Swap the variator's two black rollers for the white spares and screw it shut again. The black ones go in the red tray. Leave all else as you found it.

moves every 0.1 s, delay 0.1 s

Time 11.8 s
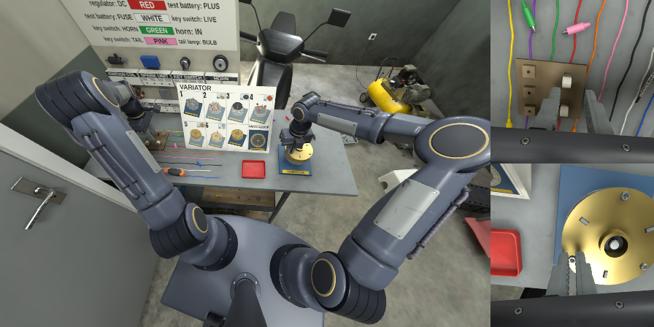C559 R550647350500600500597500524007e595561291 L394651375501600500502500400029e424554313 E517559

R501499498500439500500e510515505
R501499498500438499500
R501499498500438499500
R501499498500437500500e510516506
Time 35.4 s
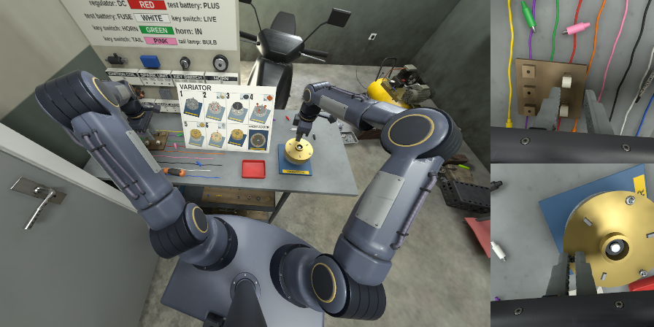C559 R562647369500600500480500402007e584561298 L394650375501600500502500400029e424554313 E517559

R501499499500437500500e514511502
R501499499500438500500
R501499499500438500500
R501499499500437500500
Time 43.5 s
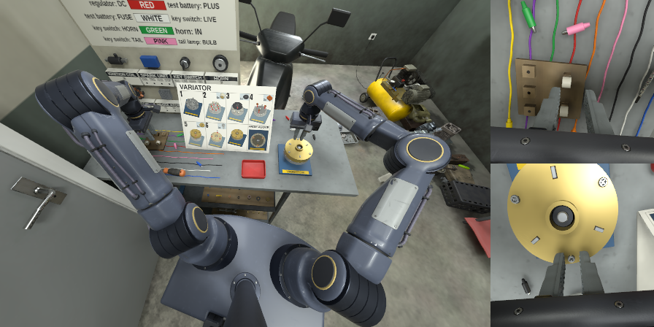C559 R562646369500600500401500516016e602583301 L393650375500600500502500400029e424554313 E517559

R501499498500505500500
R501498498500525500500e498499501
R501497499500548500500
R501498499500561500500
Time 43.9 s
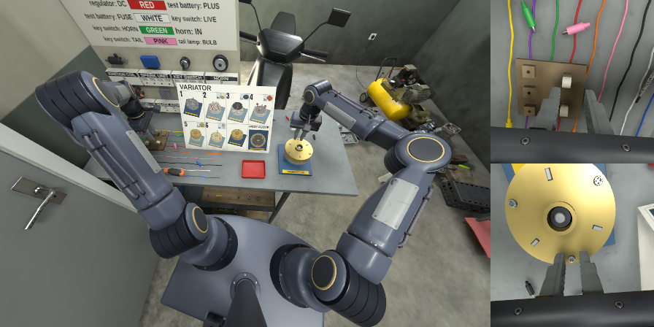C559 R562646369500600500404500529016e602582301 L394650375501600500502500400029e424554313 E517559

R500498499500563500500e495491499
R500499498500562500500
R501500499500562500500
R501500499500562500500e495493499
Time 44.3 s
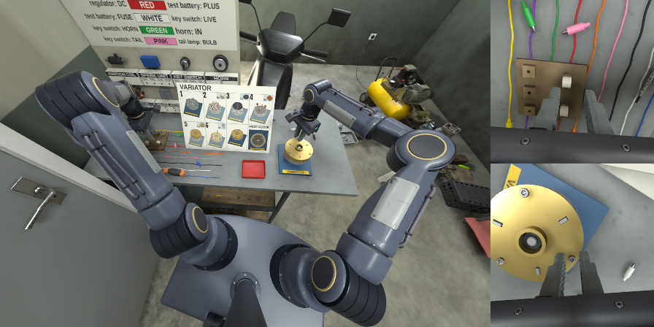C559 R562645369500600500462500592016e600579301 L393650375500600500502500400029e424554313 E517559

R500499499500562500500
R501499498500563500500
R501499499501562500500
R501499499501561500500e494492499
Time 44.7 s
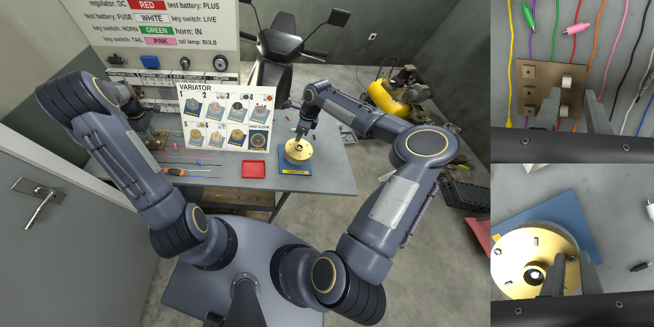C559 R562646369500600500549500587016e598574300 L394650375500600500502500400029e424554313 E517559

R501499499500563500500
R501499498500562501500
R500500498500563501500
R500500498500563500500e491493500
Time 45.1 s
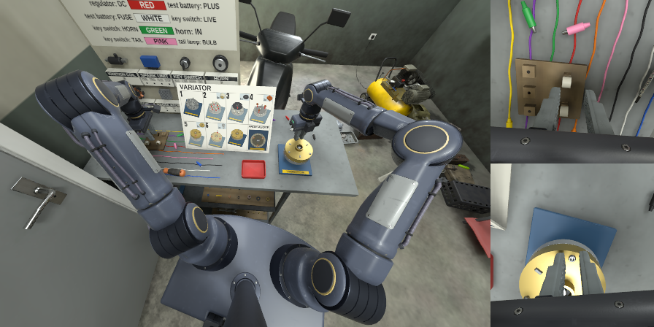C559 R562646369500600500599500517016e595570299 L394651375500600500502500400029e424554313 E517559

R500499499500562500500
R500499499500561500500
R501499499500563500500
R501500499501563500500e490493500
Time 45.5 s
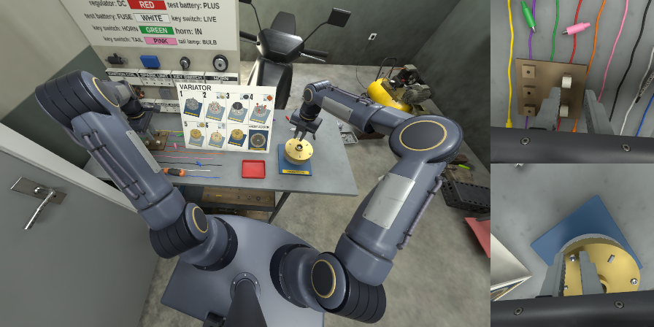C559 R562646368500600500575500433016e590566298 L394650375500600500502500400029e424554313 E517559

R501500499501563500500
R501501498500563500500
R500500499500558500484
R501500499500538500500
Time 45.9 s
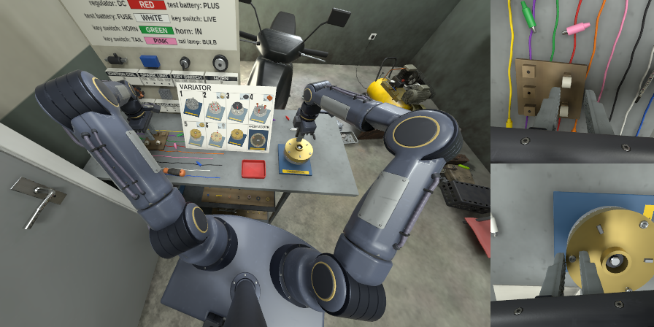C559 R562646369500600500494500400016e585562298 L394650375500600500502500400029e424554313 E517559

R501499499501515500500
hold
hold
hold
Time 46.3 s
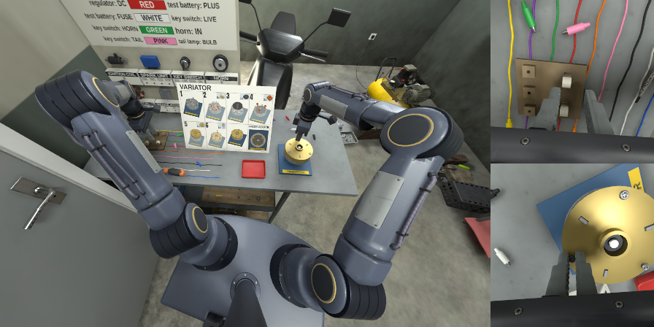C559 R562646369500600500461500408007e583561298 L394650375500600500502500400029e424554313 E517559

hold
hold
R501499499500475500500e508506502
R501499499500450500500
R501499499500439500500
